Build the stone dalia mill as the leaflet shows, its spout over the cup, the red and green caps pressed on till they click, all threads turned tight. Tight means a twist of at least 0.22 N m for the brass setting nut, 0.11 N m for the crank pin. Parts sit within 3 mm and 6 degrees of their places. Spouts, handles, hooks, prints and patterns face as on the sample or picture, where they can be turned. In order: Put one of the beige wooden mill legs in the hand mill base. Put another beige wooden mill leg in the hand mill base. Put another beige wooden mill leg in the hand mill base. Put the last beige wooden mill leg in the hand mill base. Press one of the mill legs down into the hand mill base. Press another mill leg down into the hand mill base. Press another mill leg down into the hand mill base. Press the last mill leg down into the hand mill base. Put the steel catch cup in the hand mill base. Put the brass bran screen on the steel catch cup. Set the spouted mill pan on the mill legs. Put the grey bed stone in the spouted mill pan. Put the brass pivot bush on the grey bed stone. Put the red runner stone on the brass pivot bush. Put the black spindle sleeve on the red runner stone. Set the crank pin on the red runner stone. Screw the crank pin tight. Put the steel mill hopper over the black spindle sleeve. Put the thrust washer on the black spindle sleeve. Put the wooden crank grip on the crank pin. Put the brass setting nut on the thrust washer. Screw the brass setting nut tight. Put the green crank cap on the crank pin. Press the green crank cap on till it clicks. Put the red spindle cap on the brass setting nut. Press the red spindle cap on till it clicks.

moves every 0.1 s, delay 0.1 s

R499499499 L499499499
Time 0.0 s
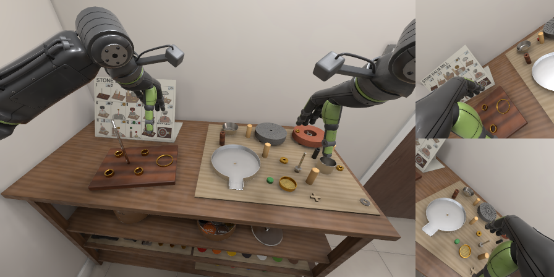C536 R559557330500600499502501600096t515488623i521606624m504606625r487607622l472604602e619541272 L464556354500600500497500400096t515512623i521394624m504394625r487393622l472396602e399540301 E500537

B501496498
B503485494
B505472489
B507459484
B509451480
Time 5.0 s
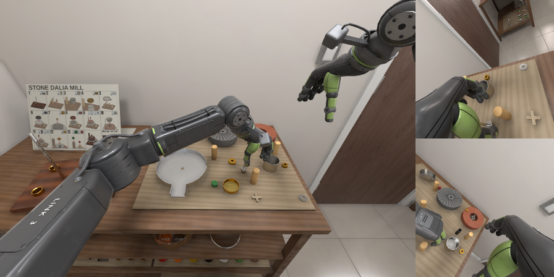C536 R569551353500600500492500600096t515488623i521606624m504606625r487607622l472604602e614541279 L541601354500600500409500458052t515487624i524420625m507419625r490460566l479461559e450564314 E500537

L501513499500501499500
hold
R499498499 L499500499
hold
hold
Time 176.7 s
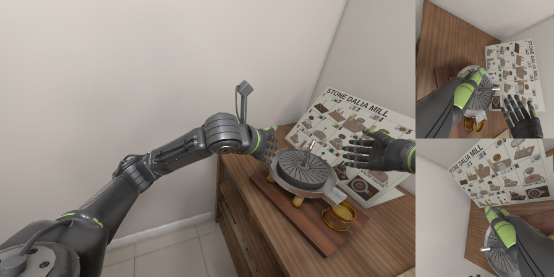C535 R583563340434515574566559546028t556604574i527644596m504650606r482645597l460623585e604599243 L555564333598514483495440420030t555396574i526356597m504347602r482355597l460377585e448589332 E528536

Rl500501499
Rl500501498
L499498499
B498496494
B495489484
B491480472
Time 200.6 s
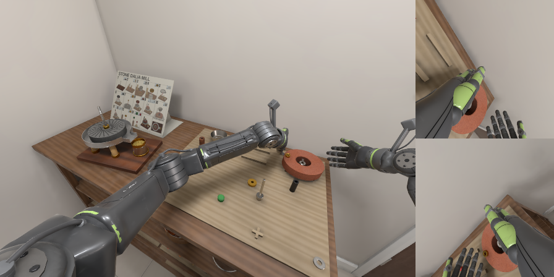C535 R601592368428516567560563550028t556604574i527644596m504650606r482645597l460624585e602591251 L588591374599516496507437423030t555396574i527356597m504347602r483356598l460377585e472584331 E528536

Rm500499500 L497499500
Rm500503496
hold
L499499499
hold
R499499499
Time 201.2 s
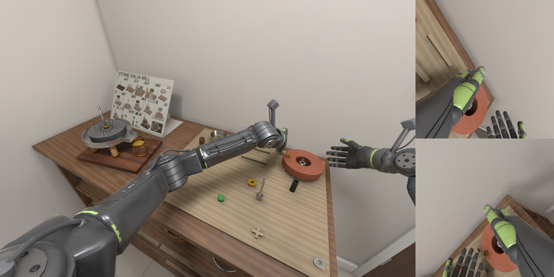C535 R601592368428516567560563550028t556604574i527644596m504650606r482645597l460624585e602591251 L588591374599516496507437423030t555396574i527356597m504347602r483356598l460377585e472584331 E528536

R499503500 L499503498500501500500
R499508501e499500501 L499507498
R498512501 L499512499
R498515500 L500515499501500500500
R497516499 L501515498
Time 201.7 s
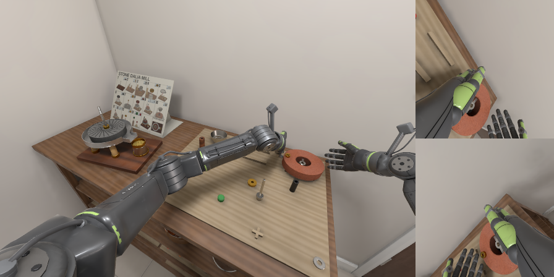C535 R601596368428516567560563550028t556604574i527644596m504650606r482645597l460624585e602592251 L588595374599516495506437423030t555396574i527356597m504347602r483356598l460377585e472586330 E528536

R498513499 L500513498
R498508499 L500508498
R497503500 L500503499
R494500501500500501500 L503500497500501499500
R491499502500499502500 L506498495499501498500
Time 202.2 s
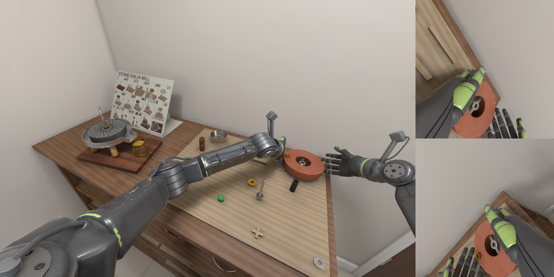C535 R600602369428515567559563550028t556604574i527644596m504650606r482645597l460624585e601595251 L589601373599515495505438422030t555396574i527356597m504347602r483355597l460377585e472589329 E528536

R487498503501499503500 L510497492498501497500
R483498505502498504500m500503496l500499501 L514496489498502495500e510499498
R481498505502497504500m500502496 L515496488499503495500
R480498506m499497502r499495507l499497503 L515496488498503494500m500499500r498506508l499503504
R481498506502497505500m499501498r498494508 L514496489m500501503r498508510l498504506
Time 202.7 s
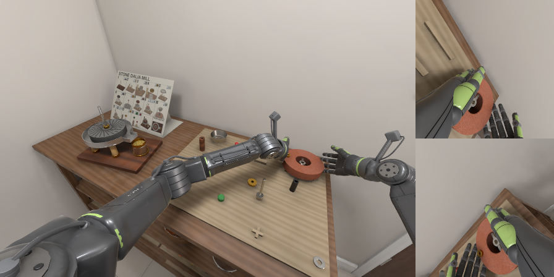C535 R598601370428515567560563550030t556604574i527644596m505654602r484650591l461627580e600595252 L591600373599515495505437422031t555396574i527356597m504345599r484349589l461371577e474588329 E528536

R481498505r498492510l498496505 Lm500503505r497509512l498506508
R482497504m498500498r498491511l498495505 L511496489498504494500m500505506r497512515l498508510
Rm498497502r498490511l498494506 L511495489r497513516l498510512
R483495504m498500498r498489512l498494506 L511494489m499505505r497514516l498511513
R483494503503496506500m498500497r498489512l498494506 L511492488498504492500m499504504r498514516l499513515
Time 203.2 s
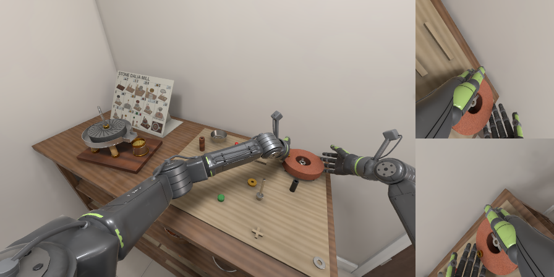C535 R598601370428517568561562549029t556604574i527644596m504653602r483649592l460627580e600595252 L592600373599516495507438422030t555396574i527356597m505346601r482349590l459372578e475588328 E528536

R484491503m499501495r498488513 L511490488m499503504r498514516l500513515
R485489503m499499497r499487514l499494506 L511488488m499503503r499515517l501513515
R486487502m500503494r500486516l500493507 L511485488r500515516l501513514
R485484502m501502499r501484517 L510482488l503514515
R485483502m501503499r502483518l503491510 L510481488r503514515l503512513
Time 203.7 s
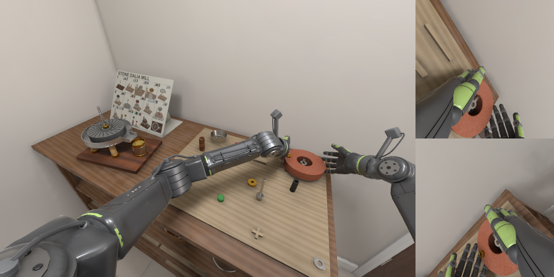C536 R598599369428517567560563549031t556604574i527644596m503656595r480651589l457628576e600594251 L591598372599516495506438422029t555396574i527356597m504349604r479353594l456375582e474587328 E528536

R484485502m501497506r502482519l503491511 L510484489m500498498r503515515l504513513
R484489503m500496506r503482519l504490512 L511487489r504515515l504513513
Rm500497505r502481520 Lr504516515l505514513
Rr502481520l503490513 Lm501499499r504516515l505513513
R483492503r502481520l503490513 Lr504516515l506513513
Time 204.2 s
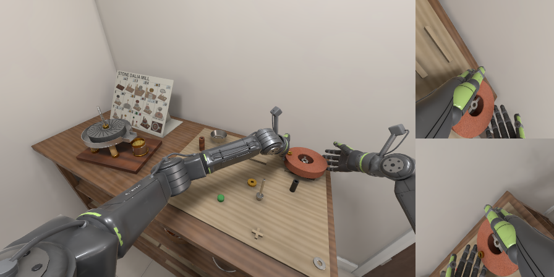C536 R598597369428517567561563549030t556604574i527644596m504654602r482649592l459626579e600593251 L590597372599516495506438422030t555396574i527356597m504347602r481355597l458377585e473587329 E528536

Rr502480520l503489513
Rr501481519l503490512
Rr501480519l503490512 Ll504513512
Rr501479520l503490512 L512489487r502516515
R482490503r501478520l503488513 L511487488
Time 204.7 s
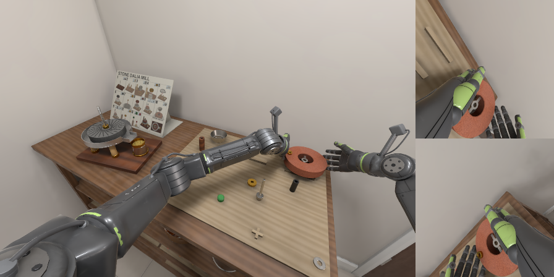C536 R599597369428517567561562549030t556604574i527644596m504654602r483648594l459626582e601593251 L590597372599516495507438422030t555396574i527356597m505347602r483355597l460377585e473587329 E528536

R481488503r500478520l503487514 L510486488r501516515
R479486503r500478519l503487513 L508484488l504513512
R477486503r500478519 L507483488
R474485503 L505482488r500515514
R473484504r500479518l504488511 L504482488
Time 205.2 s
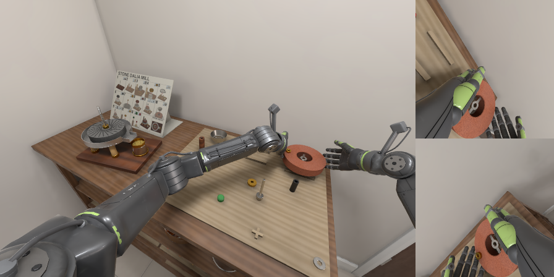C536 R597595369428517567561562549030t556604574i527644596m504654602r483645597l459623585e601593251 L587594373599516495507438422030t555396574i527356597m505347602r484355598l461377585e471586330 E528536

R473484504l504488511 L503483488l503513512
R474486504 L505484488r500515514
R477488503r499480516 L508487488
R480491503 Lr500515514
Rr499481516l503490509 Lr500515514
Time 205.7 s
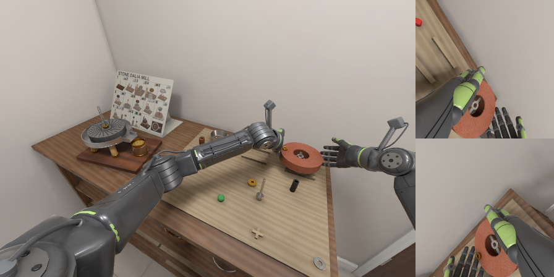C536 R594592369428517567561562549030t556604574i527644596m504654602r483644599l460622587e601592251 L584591373599516495507438422030t555396574i527356597m505347602r483355598l460377585e468586331 E528536

hold
Rr499482515l503491509 Lr500515514
Rr499482515
R481490504l504491509 L513489487
R482486503l504491509 L512484488r500515513
R483481503r498482515l504491509 L511479488
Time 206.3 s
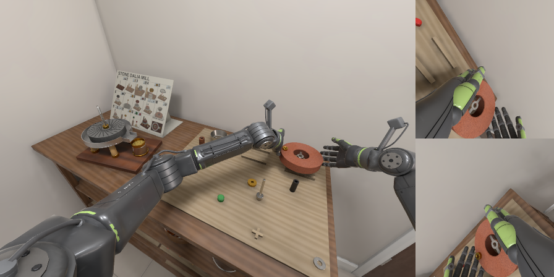C536 R594592369428517567561563549030t556604574i527644596m504654602r483644598l460622586e601592251 L584591373599516495507438422030t555396574i527356597m505347602r483355597l460377585e468585331 E528536

R483476502l504491508 L511474488e506493501
R482473501 L510472487l504512511e506491502
R481472500r498483515 L510470486
R480472500 L509471486l504512510
R479471499e499493506 L508469485
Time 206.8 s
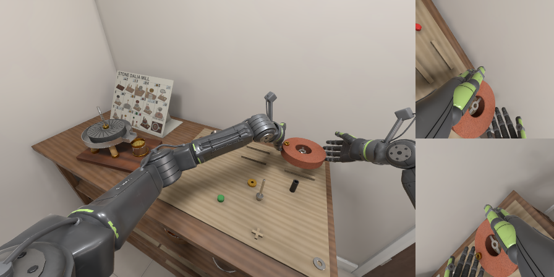C536 R593583368428517567561563549030t556604574i527644596m504654602r483644598l460622586e603588252 L583582372599516495506438422030t555396574i527356597m505347602r482356598l460378586e467581333 E528536

R478471498504497506500r498483515 L507469483l504511510
R478471496 L506469482499505493500l504512510
R477472494 L505470482l504511510
R475472493504497506500l504491510 L503471481r500513512
R474472492 L501471479499505492500r500513512l503510510
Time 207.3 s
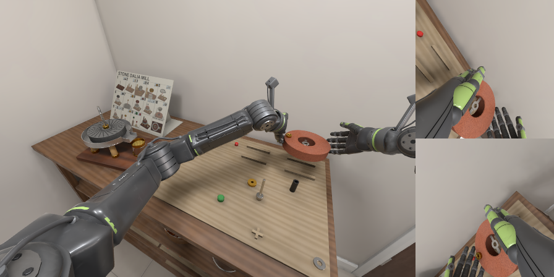C536 R591573365428517568561563549030t556604574i527644596m504654602r482645597l460623585e605585252 L581572369598516494506438422030t555396574i527356597m505347602r482356598l460379586e466577334 E528536

R473472490504498506500l504491509 L500471478e496495502
R473473489l504492509 L499471477498505493500
R472473487 L497472475498506493500
R471472486504497506500l504492508 L496472474r500513512l504511510
R470472485504498506500l504491509 L495471474499505493500
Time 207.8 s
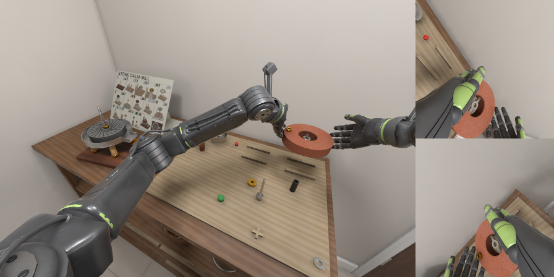C536 R584562358430516569562563548030t556604574i527644596m504654602r482645597l460623585e607583250 L574561362598516492504437422030t555396574i527356597m505347602r482355598l460377585e460572337 E528536

R469471484 L494470473499505493500
R468470482504498506500l504492508 L493470472499506493500
R468470481l504492508 L492470471
R467470481503498505500l504491508 L491469470498506493500
R466471479r499482515e499492505 L489470469e492492501
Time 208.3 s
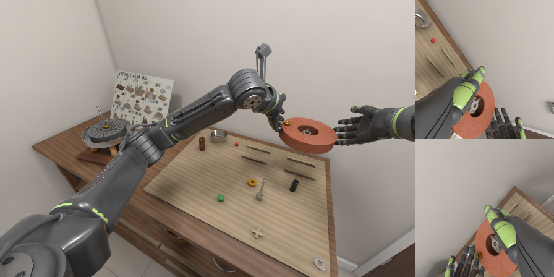C536 R576551349432516572563563546030t556604574i527644596m504654602r482645597l460623585e609580250 L566550354598516490502438422030t555396574i527356597m505347602r482355598l460377585e456568338 E528536

R464475476504498506500e499495503 L486473466498506494500
R462479473504498506500l504490509 L484478464499506494500
R463487474504498505500l504491508 L485486465499506494500l504510510
R467493478504498505500 L487493468r500512512
R473497485r498483514l503492508 L493496475498505493500
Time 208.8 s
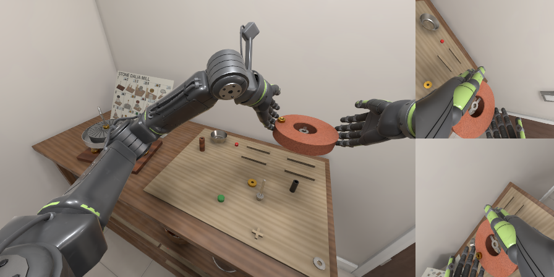C535 R564542336435516574565563544030t556604574i527644596m504654602r483644598l460622586e610575250 L554541341598516486499438422030t555396574i527356597m505347602r482355598l460377585e448564339 E528536

R479497491l503493507 L500497481
R484497496504497505500 L504496487l504511511
Rl503493508
Rr499482515
Rl504492509 Ll504512511
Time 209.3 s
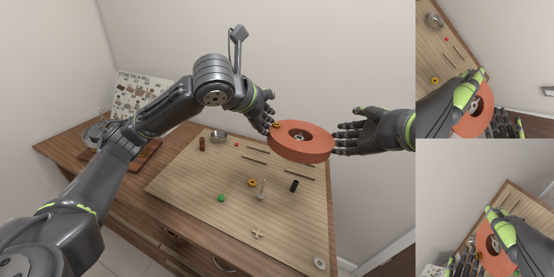C536 R559543331436516575565563543030t556604574i527644596m504654602r482645597l460623585e610576250 L550542337598515485498437422030t555396574i527356597m505347602r482355597l460377585e445565338 E528536

Rr499482516
B500501501
Ll504512511 B500506505
Rr499483516 L508495491498504494500r499513512 B501514512
B501524520
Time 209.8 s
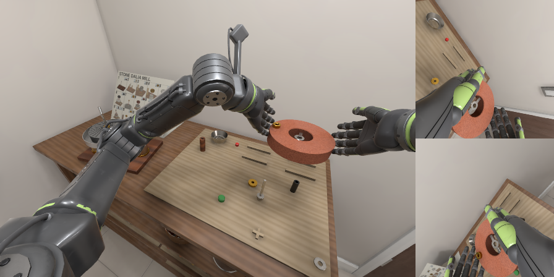C535 R559543331435516575565563543030t556604574i527644596m504654602r482645597l460623585e608576252 L550542337598516485498438422030t555396574i527356597m505347602r483355598l460377585e442565339 E528536

Rr499482516 Ll503511511 B501533528
Rr499483516 Ll503511511 B501542535
Rl504492509 B501549541
Rr499483515 B501555546
R488494501r499484515l504492508 Ll504511510 B501559550
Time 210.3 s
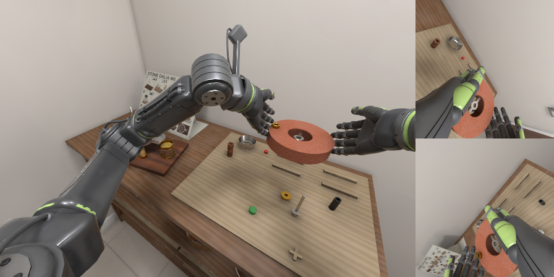C536 R559543331435516575565563543030t556604574i527644596m504654602r482646597l460624585e606576255 L549542337598515484497437422030t555396574i527356597m505347602r482355598l460377586e439565339 E528536

Rl504491509 B501562553
Rr499483515 B500563554
R488495501504497505500r499482516 B500563554
Rl504491509 B500562552
Rl504491509 B501558550
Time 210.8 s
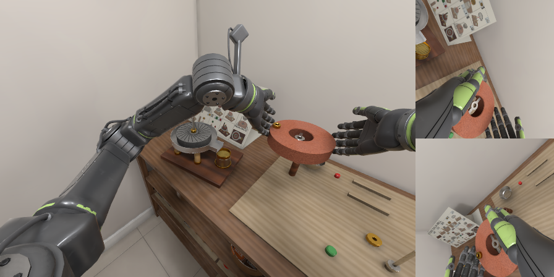C536 R559543331436516575565563542030t556604574i527644596m504654602r482645597l460623585e607576254 L550542336598515484497437422030t555396574i527356597m505347602r482355598l460377585e439565338 E528536

Rr499482515 Lr500512511 B501554546
B501549541
B501541535
B501533529
Rr498482515l503491508 B501524521
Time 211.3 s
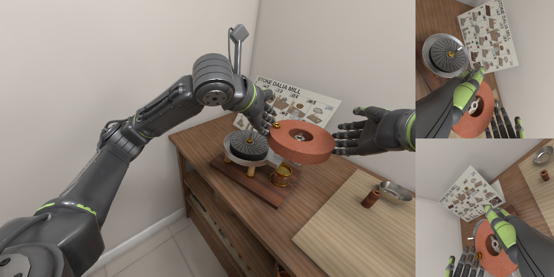C536 R560543331436516575565563542030t556604574i527644596m504654602r483644598l460623585e610576251 L550542336598515484497437422030t555396574i527356597m505347602r482355597l460377585e443565338 E528536

Ll504511511 B501515512
Lr500513512
Rl504491508
hold
hold
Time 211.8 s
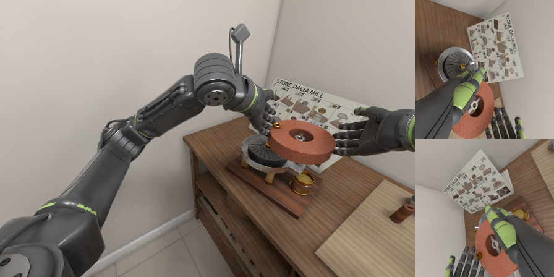C536 R560543331436516575565563542030t556604574i527644596m504654602r482644598l460622586e611576250 L550542336597516484498437422030t555396574i527356597m505347602r482355597l460377585e445565338 E528536

hold
Lr500513513
Rl504491509
Ll504512511
hold
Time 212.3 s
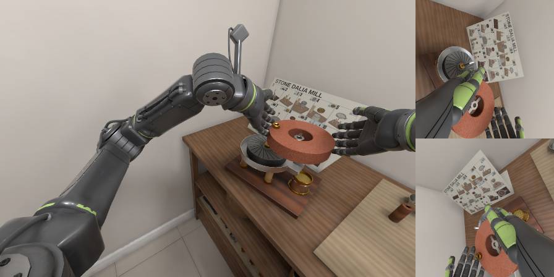C536 R560543331436516575565563542030t556604574i527644596m504654602r482644598l460622586e610576250 L550542336598516484497437422030t555396574i527356597m505347602r482355597l460377585e445565338 E528536

Rl504492509
Rr498483515l504492508
Rl504493508
Lr500513512
Rr499484515l504493508
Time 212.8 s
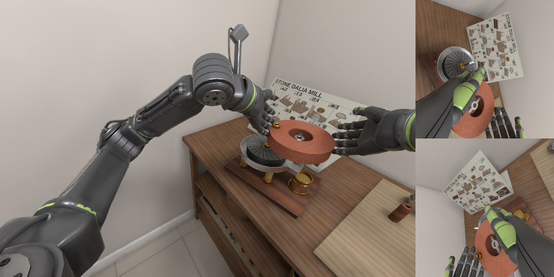C536 R560543331436516575565563542030t556604574i527644596m504654602r482645597l460623585e610576250 L550542336598516484497437422030t555396574i527356597m505347602r482355598l460377585e444565338 E528536

Rl504493507
R488494503 L508495493
R488494508504497505500l504492508 L508494498
R487494516504499505500r499483515 L508494507498505494500
R485495527504501505500l504491509 L508495518498507494500
